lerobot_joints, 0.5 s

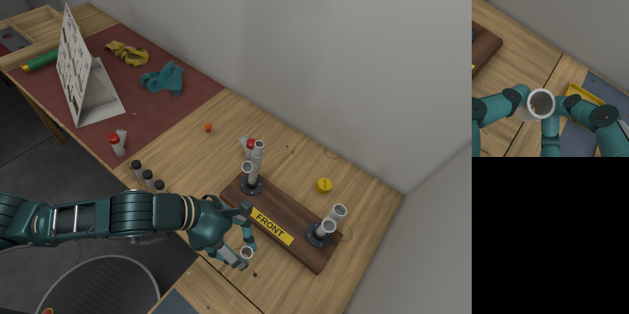R joints 66 9 105 21 -57 105, 276 -480 264, -5 -69 -72, -99 14 -7, 16, tips 0 -31 155, 7 4 152, -8 5 152. Torso joints 831. Base. Camera 119 -510 832, 54 22 -81, 44 -90 6
{"j1.pos": 66.1, "j2.pos": 8.6, "j3.pos": 104.9, "j4.pos": 20.5, "j5.pos": -57.3, "j6.pos": 104.7, "grip.pos": 11, "thumb_x.pos": 0.0, "thumb_y.pos": -31.5, "thumb_z.pos": 155.4, "index_x.pos": 6.8, "index_y.pos": 3.9, "index_z.pos": 152.1, "middle_x.pos": -8.0, "middle_y.pos": 4.6, "middle_z.pos": 152.2, "t1.pos": 831.2, "forward.pos": 0.0, "left.pos": 0.0, "turn_left.pos": 0.0}

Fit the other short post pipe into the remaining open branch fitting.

{"j1.pos": 66.4, "j2.pos": 15.7, "j3.pos": 99.1, "j4.pos": 9.7, "j5.pos": -56.6, "j6.pos": 110.8, "grip.pos": 1, "thumb_x.pos": 0.0, "thumb_y.pos": -5.1, "thumb_z.pos": 145.1, "index_x.pos": -2.7, "index_y.pos": -1.8, "index_z.pos": 146.5, "middle_x.pos": 4.8, "middle_y.pos": -2.3, "middle_z.pos": 144.7, "t1.pos": 831.2, "forward.pos": 0.0, "left.pos": 0.0, "turn_left.pos": 0.0}
